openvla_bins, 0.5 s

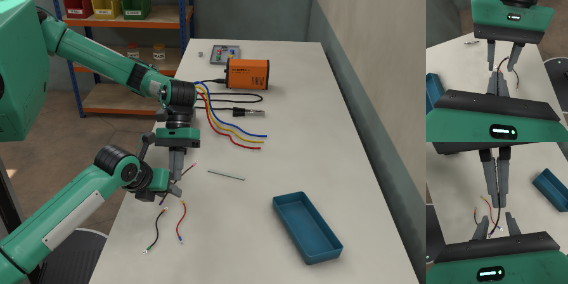R -110 127 949, 42 38 82, 90 -6 -43, 40. L -95 86 959, -4 100 -5, -86 -1 51, 2. Camera 780, 0 -82 -57

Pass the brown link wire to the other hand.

128 128 128 128 128 128 0 128 128 128 128 128 128 0
